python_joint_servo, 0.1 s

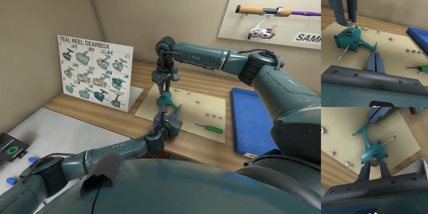R joints 79 39 -81 87 -99 92 -151, 521 -202 83, 1 0 -100, -31 95 -1, 26. L joints 47 4 -92 95 -17 -48 -109, 412 -215 29, 64 -69 -34, -74 -68 0, 2. Torso joints 354. Base. Head -20 49. Camera 103 -27 479, 62 -23 -75, -35 -94 0
right.servo_j([1.380, 0.676, -1.406, 1.511, -1.731, 1.601, -2.641])
right.gripper.move(0.026)
left.servo_j([0.815, 0.064, -1.601, 1.655, -0.290, -0.835, -1.894])
left.gripper.move(0.002)
torso.move(0.354)
base.move(0.000, 0.000, 0.000)
head.move(-0.354, 0.848)

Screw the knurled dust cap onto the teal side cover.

right.servo_j([1.370, 0.690, -1.417, 1.560, -1.729, 1.595, -2.790])
right.gripper.move(0.022)
left.servo_j([0.816, 0.063, -1.601, 1.655, -0.288, -0.835, -1.895])
left.gripper.move(0.003)
